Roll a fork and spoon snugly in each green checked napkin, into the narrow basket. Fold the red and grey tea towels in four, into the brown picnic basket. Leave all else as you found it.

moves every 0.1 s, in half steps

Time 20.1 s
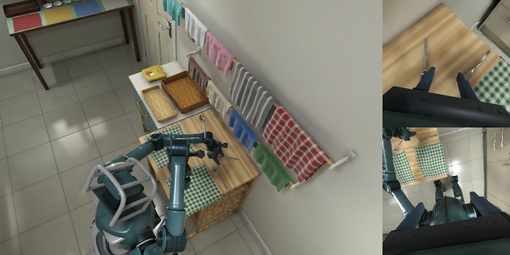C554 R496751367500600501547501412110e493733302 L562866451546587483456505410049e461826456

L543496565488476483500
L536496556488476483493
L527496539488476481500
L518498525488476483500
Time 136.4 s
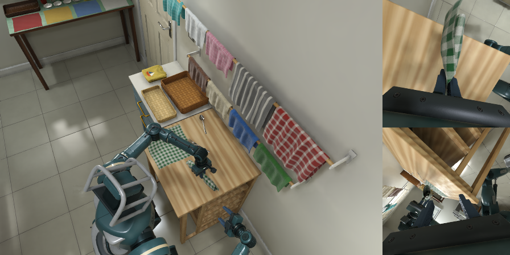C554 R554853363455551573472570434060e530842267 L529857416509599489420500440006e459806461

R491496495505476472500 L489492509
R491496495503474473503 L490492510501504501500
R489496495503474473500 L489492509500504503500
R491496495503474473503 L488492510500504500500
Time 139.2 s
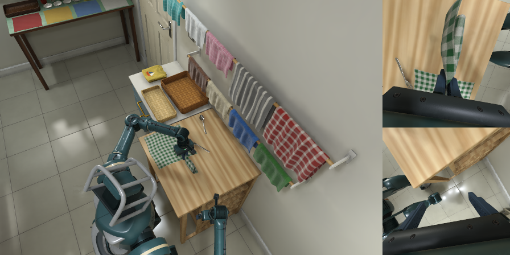C554 R534855357484597519598512518103e539831278 L502850443507599488412500453006e428804474

R479514496484468482500e518462519 L471498536
R482512496485470483503e516460521 L477498530
R487508496485470483500e516452521 L482498522
R493506496485470483500e513458524 L488498516
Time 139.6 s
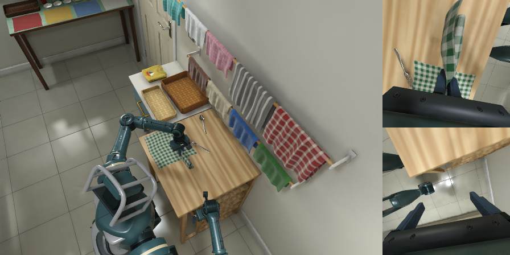C554 R530858357495600505592503539110e543823282 L497849450507599488412500453006e421804475

R497502497488478489500e508478521 L493498507
L497500503
hold
hold
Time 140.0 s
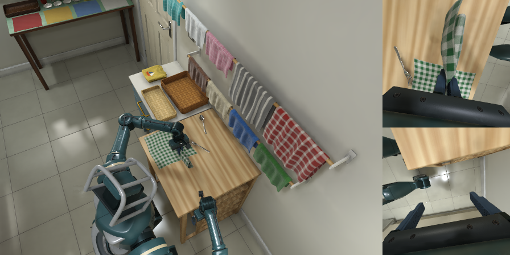C554 R529858356499600499588501547110e543820285 L496849451506599488412500453006e420804475

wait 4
B500501500
B500503500
B500505500
B500506500
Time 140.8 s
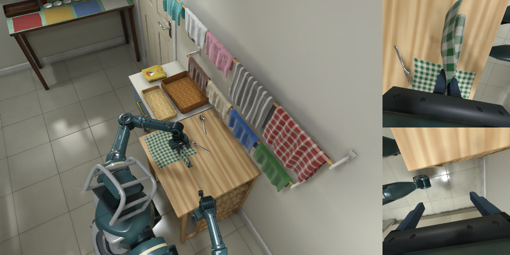C554 R529858357499600500588501547110e543820286 L495849452506599488412500453006e420804476

B500507500
B500508500
B500509500
B500510500
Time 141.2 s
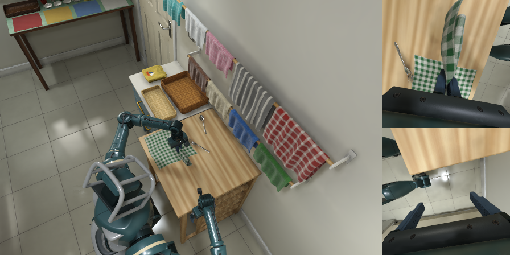C554 R527858360499600500588501547110e541820289 L494849454506599488412500453006e418804479

B500511500
B500511500
B500510500
B500510500
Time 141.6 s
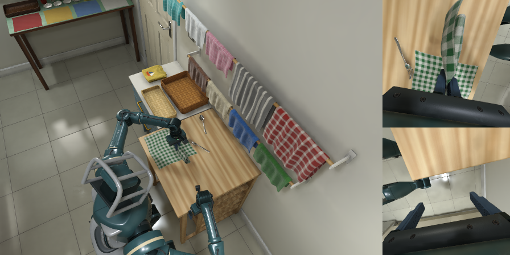C554 R525858364499600500588501547110e539820293 L492849458507599488412500453006e416804483

B500510500
B500509500
B500508500
B500507500
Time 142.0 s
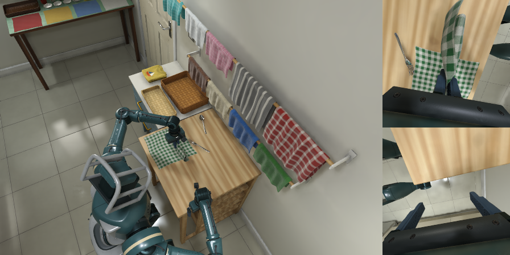C554 R523858368499600500588501547110e537820296 L490849462506599488412500453006e414804487

B500506500
B500504500
B500503500
hold
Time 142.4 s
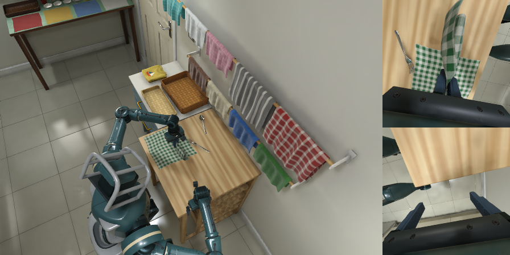C554 R522858369499600500588501547110e536820298 L489849464506599488412500453006e413804488

hold
B500501500
B500503500
B500505500
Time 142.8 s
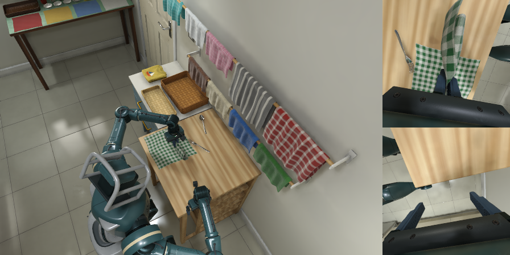C554 R522858370499600500588501547110e536820298 L489849464506599488412500453006e413804489

B500507500
B500508500
B500509500
B500510500
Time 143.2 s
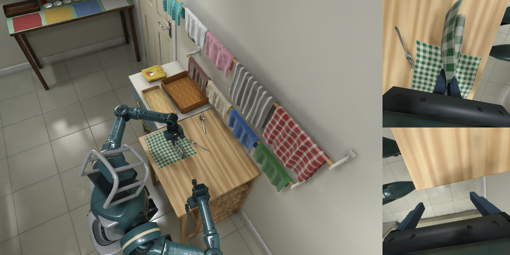C554 R521858373499600500588501547110e535820301 L487849467506599488412500453006e411804492

B500510500
B500510500
B500510500
B500511500
